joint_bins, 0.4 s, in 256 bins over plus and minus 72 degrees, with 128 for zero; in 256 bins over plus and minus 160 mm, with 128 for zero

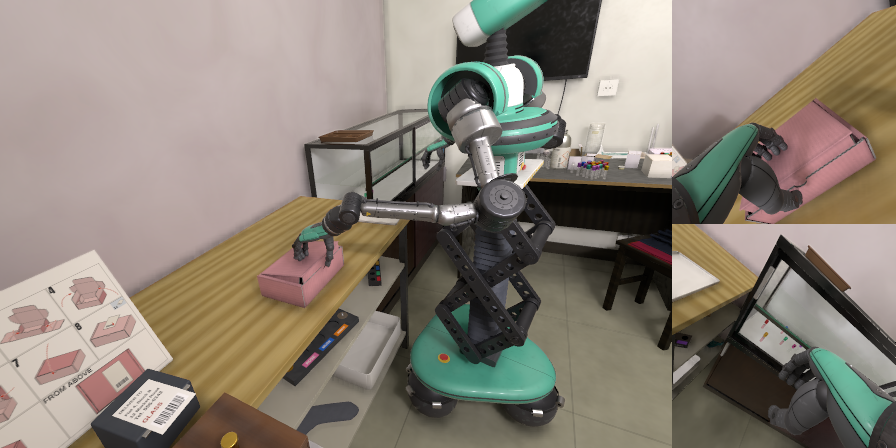R joints -34 39 20 136 37 -58 10, 353 -313 114, 10 1 -100, 99 13 10, 40, tips 15 19 124, 21 74 125, 4 74 125, -13 74 122, -27 77 109. L joints -38 28 50 110 65 -51 -25, 293 560 93, 18 3 -98, -97 -15 -18, 62, tips 14 -9 125, 21 -85 126, 4 -85 125, -13 -83 122, -27 -86 110. Torso joints 333. Base. Camera -314 1124 563, 61 -67 -41, -76 -64 -10

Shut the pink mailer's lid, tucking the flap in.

128 128 128 128 128 128 128 106 128 128 128 128 128 128 128 128 128 128 128 128 128 128 128 126 131 127 128 124 122 133 233 128 132 128 128 124 128 128 118 127 128 123 128 128 124 126 128 128 128 128
